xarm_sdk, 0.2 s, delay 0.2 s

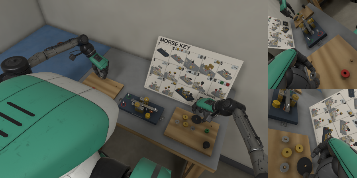R 539 -283 59, 0 0 -100, 56 83 0, 25, tips 15 19 124, 15 75 125, 6 44 74, -10 41 66, -21 39 60. L 541 266 74, 0 0 -100, 3 100 0, 7, tips 15 -31 124, 15 -62 125, 7 -45 65, -10 -42 58, -22 -41 52. Base. Camera -45 -220 849, 58 28 -77, 44 -90 1
right.set_servo_cartesian([539.4, -283.2, 59.1, -179.8, 0.0, 146.1])
right.set_gripper_position(225)
right.move_thumb(14.7, 18.8, 124.3)
right.move_index(15.2, 74.6, 125.5)
right.move_middle(6.3, 43.6, 73.9)
right.move_ring(-9.7, 40.6, 66.0)
right.move_little(-21.0, 38.8, 59.8)
left.set_servo_cartesian([540.8, 266.5, 73.9, -180.0, -0.1, 178.2])
left.set_gripper_position(64)
left.move_thumb(15.1, -30.9, 123.9)
left.move_index(15.4, -61.5, 124.8)
left.move_middle(6.9, -44.7, 65.1)
left.move_ring(-10.1, -41.7, 58.1)
left.move_little(-21.6, -41.1, 52.4)
base.move(0.0, 0.0, 0.0)

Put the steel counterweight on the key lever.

right.set_servo_cartesian([539.3, -283.3, 59.2, -179.8, 0.0, 146.1])
right.move_thumb(14.8, 19.5, 124.3)
right.move_index(15.1, 74.4, 125.5)
right.move_middle(6.3, 43.9, 73.8)
right.move_ring(-9.7, 40.6, 66.2)
right.move_little(-21.3, 39.3, 59.3)
left.set_servo_cartesian([527.3, 213.1, 99.5, -180.0, -0.2, 178.2])
left.set_gripper_position(0)
left.move_thumb(15.3, -35.7, 122.7)
left.move_index(15.9, -56.9, 123.5)
left.move_ring(-10.2, -41.5, 58.3)
left.move_little(-21.2, -40.9, 52.8)
base.move(0.0, -0.2, 0.0)
